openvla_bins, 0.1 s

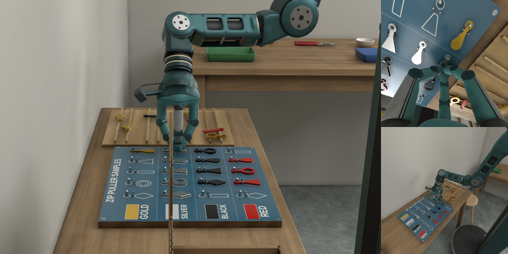R -28 34 1339, -2 95 32, -4 -32 95, 1, tips 0 -13 153, 6 4 153, -6 3 153. Base. Camera 1302, 2 -95 -33

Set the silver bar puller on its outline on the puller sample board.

128 128 128 128 128 128 8 128 128 128 128 128 128 128 128 128 128 128 128
